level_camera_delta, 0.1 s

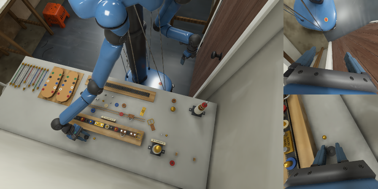R -437 1127 108, 51 82 -27, -47 0 -88, 32. L 309 1078 689, 0 100 0, 80 0 59, 94. Base. Camera 1953, -4 94 35, 100 4 0

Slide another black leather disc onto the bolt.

R523479500499500498491 L500500500 B500500500
